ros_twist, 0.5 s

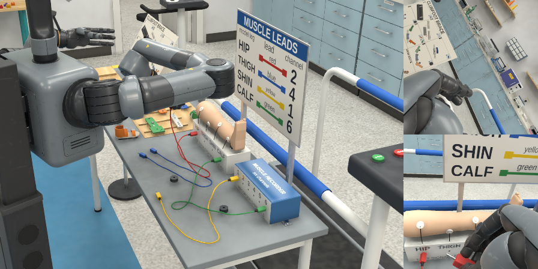R 486 28 218, 33 34 -88, 68 -73 -3, 6, tips 16 36 123, 25 58 125, 6 59 124, -14 43 57. L 441 331 390, 60 -80 -2, -78 -59 21, 96, tips 17 13 122, 29 -106 123, 6 -107 125, -18 -107 121. Base. Camera -548 -1249 941, 60 66 -46, 74 -67 0

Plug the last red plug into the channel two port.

right_twist: {linear: {x: -0.051, y: -0.214, z: 0.057}, angular: {x: 0.20, y: -0.03, z: -0.50}}
right_gripper: {position: 0.000}
right_thumb: {thumb_x: 0.000, thumb_y: 0.000, thumb_z: 0.000}
right_index: {index_x: 0.000, index_y: 0.000, index_z: 0.000}
right_middle: {middle_x: 0.000, middle_y: 0.000, middle_z: 0.000}
right_ring: {ring_x: 0.000, ring_y: 0.000, ring_z: 0.000}
left_twist: {linear: {x: 0.000, y: 0.000, z: 0.000}, angular: {x: 0.00, y: 0.00, z: 0.00}}
left_gripper: {position: 0.096}
left_thumb: {thumb_x: 0.000, thumb_y: 0.000, thumb_z: 0.000}
left_index: {index_x: 0.000, index_y: 0.000, index_z: 0.000}
left_middle: {middle_x: 0.000, middle_y: 0.000, middle_z: 0.000}
left_ring: {ring_x: 0.000, ring_y: 0.000, ring_z: 0.000}
cmd_vel: {linear: {x: 0.000, y: 0.000}, angular: {z: 0.000}}
